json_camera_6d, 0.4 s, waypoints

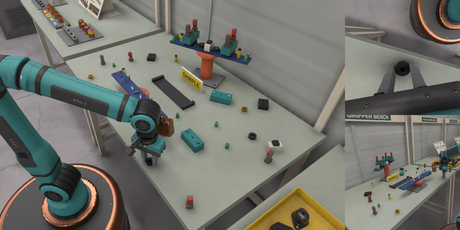R -83 167 961, 0 74 67, -90 -29 32, 31. Base. Camera 787, 0 -74 -67
{"arm": {"position": [-0.083, 0.167, 0.961], "rotation": [-0.431, 0.608, -0.666, -0.902, -0.292, 0.318], "gripper": 0.031}, "base": [0.000, 0.000, 0.000]}

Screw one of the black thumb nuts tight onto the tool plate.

{"arm": {"position": [-0.102, 0.107, 0.937], "rotation": [-0.233, 0.655, -0.719, -0.972, -0.160, 0.170], "gripper": 0.000}, "base": [0.000, 0.000, 0.000]}
